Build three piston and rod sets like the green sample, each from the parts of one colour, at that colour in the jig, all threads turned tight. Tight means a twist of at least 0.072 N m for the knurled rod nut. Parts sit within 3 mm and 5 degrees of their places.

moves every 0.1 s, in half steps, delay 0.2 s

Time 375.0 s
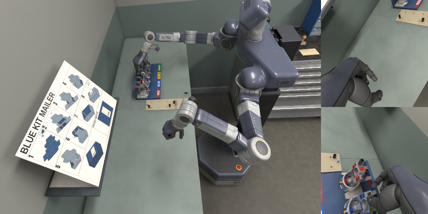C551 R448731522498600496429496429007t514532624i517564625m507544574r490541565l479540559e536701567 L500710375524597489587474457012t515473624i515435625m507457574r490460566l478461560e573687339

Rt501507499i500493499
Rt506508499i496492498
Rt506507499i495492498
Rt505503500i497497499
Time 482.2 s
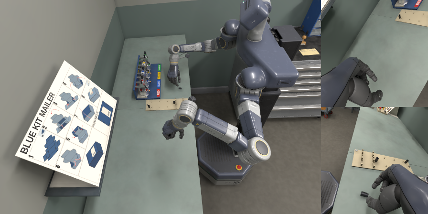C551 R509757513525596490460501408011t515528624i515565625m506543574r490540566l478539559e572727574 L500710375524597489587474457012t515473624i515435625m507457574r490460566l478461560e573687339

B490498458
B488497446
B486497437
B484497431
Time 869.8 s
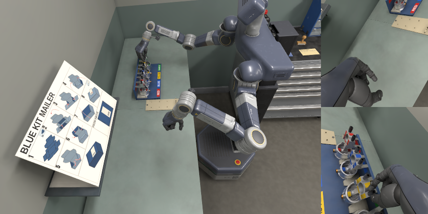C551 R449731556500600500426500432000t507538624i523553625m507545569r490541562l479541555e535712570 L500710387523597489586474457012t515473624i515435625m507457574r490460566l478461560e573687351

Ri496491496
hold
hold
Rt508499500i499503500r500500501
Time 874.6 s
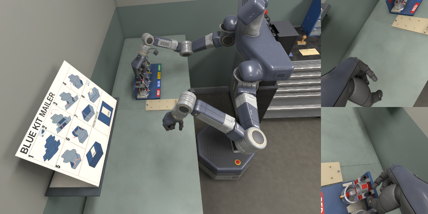C551 R447729509501600500426501433010t514529624i515564625m506544574r490541566l479539559e527714553 L500710387523597489586474457012t515473624i515435625m507457574r490460566l478461560e573687351

R503500503
hold
Rt501501500i500499500
Rt500505500i500496500
hold
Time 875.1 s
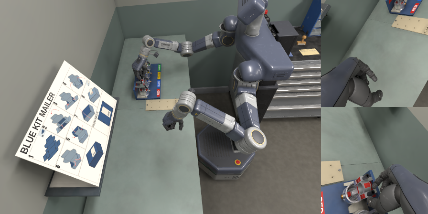C551 R447731509501600500426501433010t514529624i515564625m506544574r490541566l479539559e528715554 L500710387523597489586474457012t515473624i515435625m507457574r490460566l478461560e573687351

Rt500504500i500496500
Rt500499500i500496500
Ri500496500
Ri501495500
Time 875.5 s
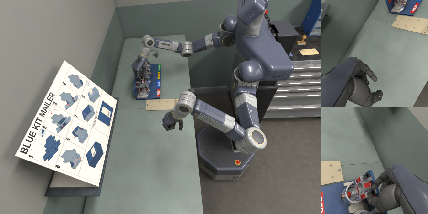C551 R447731509501600500426501433004t515533624i515561625m506544574r490541566l479539559e528715554 L500710387523597489586474457012t515473624i515435625m507457574r490460566l478461560e573687351

Rt501504499i501497499
Rt501509498i501494498m500500498r500500498l500500499
Rt501513497i501491496m500500497r500500497l501500497
Ri501490496
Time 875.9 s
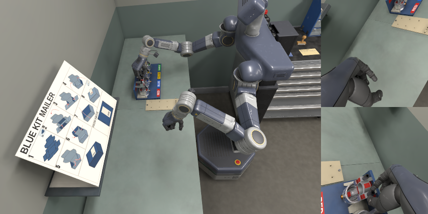C551 R447731509501600500426500433004t515531624i516557626m506544574r490541566l479539559e528715554 L500710387523597489586474457012t515473624i515435625m507457574r490460566l478461560e573687351

Ri502489496m500500497r500500497
Rm500500497r500500497l500500498
Rm500500497l500500498
Rm500500497r500500497l500501498
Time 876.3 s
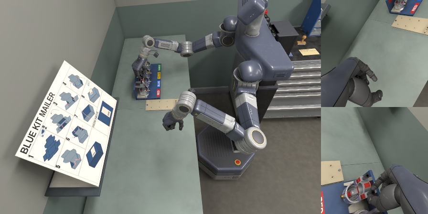C551 R447731509501600500426501433002t515534624i516557625m506544571r490540563l479539556e528715554 L500710387523597489586474457012t515473624i515435625m507457574r490460566l478461560e573687351

hold
Rm500500497r500501497l500501498
hold
Rm500500497r500501498l500501498
hold
Rm500500497r499501498
hold
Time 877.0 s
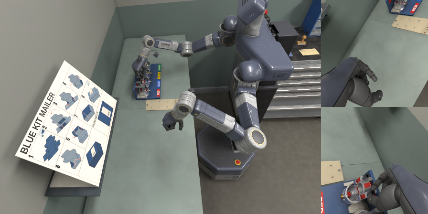C551 R447731509501600500426501433002t515534624i516557625m506544565r490541558l478541552e528715554 L500710387523597489586474457012t515473624i515435625m507457574r490460566l478461560e573687351

hold
Rt501509497i501491497m500500501r500500501l500500501
Rt500498500i500502500m500500503r500499502
Rt499495500i501505500m500500504r500499503l500499502
Rt496496500i504504500r500499503l501499502
Rt492500500i508500500m500500503l501499502
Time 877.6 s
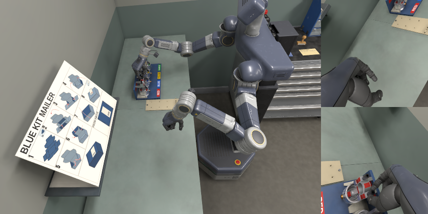C551 R447731509501600500426501433004t515533624i516558625m506544565r490541558l478542552e528715554 L500710387523597489586474457012t515473624i515435625m507457574r490460566l478461560e573687351

Rt490504500i510496500r500500502l501500502
Rt491506500i508494500
Rt497508500i502493499m500500501r500500501
Rt505510499i496490498m500500501r500500501l500500501
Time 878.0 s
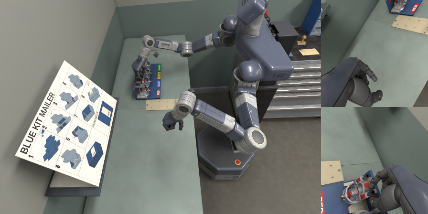C551 R447731509501600500426500433006t507531624i524560625m506544568r490541560l479540555e528715554 L500710387523597489586474457012t515473624i515435625m507457574r490460566l478461560e573687351

Rt510512498i494488496
Rt511507499i495492497m500500501r500500501
Rt511506499
Rm500500501
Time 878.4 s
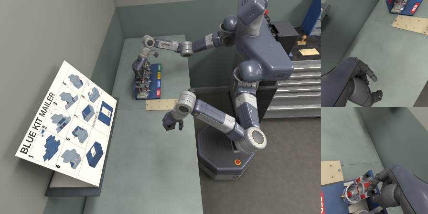C551 R447731509501600500426501433000t505539624i525552625m506544569r490541562l478541556e528715554 L500710387523597489586474457012t515473624i515435625m507457574r490460566l478461560e573687351

Rt511508498i497492497
Rt511509497i497492496l501500501
Rt512510497i497491496
Rt512510496i497491495
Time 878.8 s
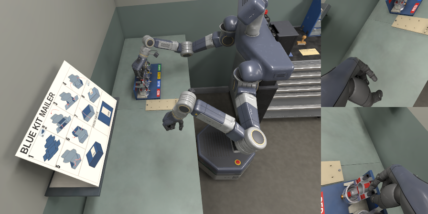C551 R447731509501600500426500432000t507537624i522553625m506544570r490541562l478541556e528715554 L500710387523597489586474457012t515473624i515435625m507457574r490460566l478461560e573687351

Rt512511496i497491496
Rt512512496
Rt508498501i498502501
Rt506494501i499505501r500500501
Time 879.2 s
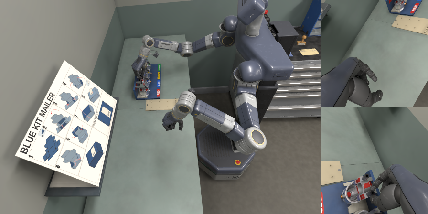C551 R447731509501600500426500433000t509536624i517555625m506544570r490541563l479541557e528715554 L500710387524597489586474457012t515473624i515435625m507457574r490460566l478461560e573687351

Rt505493501i499506500
Rt501495500i502504499
Rt494499500i506501500
Rt489503500i510497500
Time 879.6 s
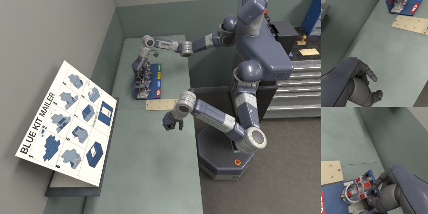C551 R447731509501600500426500433006t515531625i516560625m506544570r490541563l479540557e528715554 L501710387523597489586474457012t515473624i515435625m507457574r490460566l478461560e573687351

Rt489506500i510495500
Rt494507500i505494500
Rt502509499i499492498
Rt509511499i495488497
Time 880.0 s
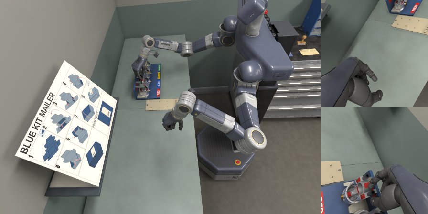C551 R447731509501600500426501433003t504533625i527557625m506544570r490541563l479540557e528715554 L500710387523597489586474457012t515473624i515435625m507457574r490460566l478461560e573687351

Rt510511498i494488496
Rt511506499i496492497
Ri497493497
Rt511507499
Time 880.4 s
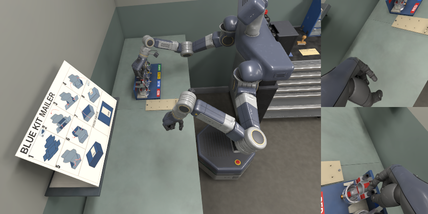C551 R447731509501600500426500433000t506539624i524553625m506544570r490541563l479540557e528715554 L500710387523597489586474457012t515473624i515435625m507457574r490460566l478461560e573687351

Rt510508498i497493497
Ri497492496
Rt510509497i497492496
Rt511509497
Ri498492496
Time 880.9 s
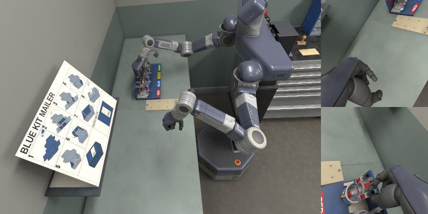C551 R447731509501600500426500433000t507537625i523554625m506544570r490541563l479540557e528715554 L500710387523597489586474457012t515473624i515435625m507457574r490460566l478461560e573687351

hold
Rt507508498i499494497
R504498502t503500500i500501499
Rt501494500i502505500
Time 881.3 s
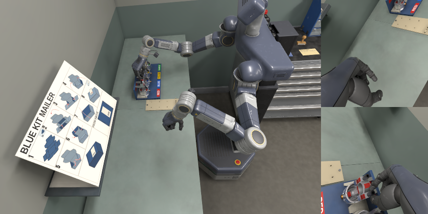C551 R447731509501600500426500432000t508536624i521554625m506544570r490541563l479540557e528715554 L500710387523597489586474457012t515473624i515435625m507457574r490460566l478461560e573687351

Ri501505501
Rt503495501i499504501
Rt504497500i496503500
Rt505498500i495502500
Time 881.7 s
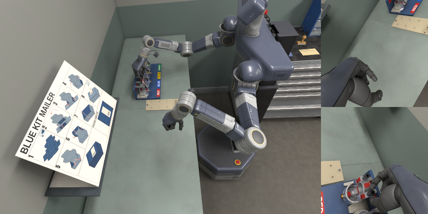C551 R447731509501600500426500433003t508533624i521558624m506544570r490541563l479540557e528715554 L500710387523597489586474457012t515473624i515435625m507457574r490460566l478461560e573687351

Rt499500500i501500500
Rt500501500i500500501m500500502r500500501l500499501
Rt502501500i498501500m500499504r500500502
Ri496502500l500500502
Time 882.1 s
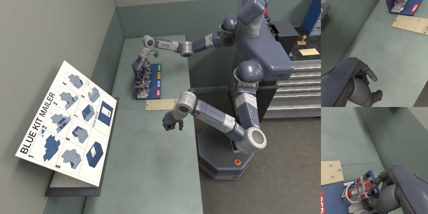C551 R447731509501600500426501433009t513529624i518562625m506544570r490541563l479540557e528715554 L500710387523597489586474457012t515473624i515435625m507457574r490460566l478461560e573687351

R502488499t503499500i497503500r500500502l500500501
R502466493
R502462475l500499501
R501482446
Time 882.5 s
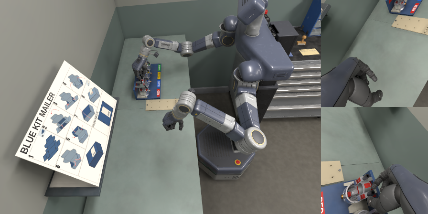C551 R447730509501600500426501433008t515530624i516563625m506543574r490541565l479540559e528715554 L500710387523597489586474457012t515473624i515435625m507457574r490460566l478461560e573687351

R501510441
R502530466
R503532495
R501516504500500503500
